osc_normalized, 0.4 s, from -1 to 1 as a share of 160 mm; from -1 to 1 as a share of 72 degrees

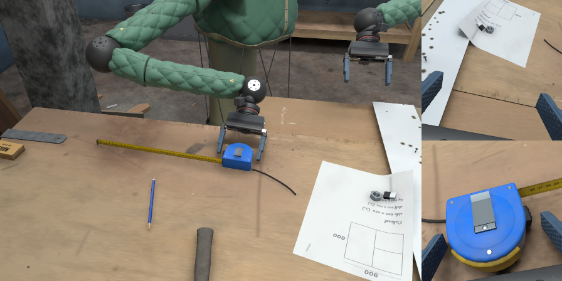R 645 -560 20, 52 -63 -57, -77 -64 1, 110. L 735 -143 177, 60 -58 -56, -70 -72 0, 110. Camera 1306 -1093 732, -66 43 -62, 56 83 -1

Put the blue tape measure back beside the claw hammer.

[0.002, -0.002, -0.008, 0.000, 0.000, 0.000, -0.89, 0.000, 0.001, 0.000, 0.000, 0.000, 0.000, -1.00]
